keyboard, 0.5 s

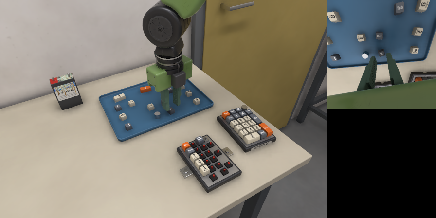R 1 423 507, 0 100 0, 82 0 58, 26. Base. Camera 452, -3 65 76, 100 5 0

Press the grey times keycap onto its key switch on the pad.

> a2 f4 w4
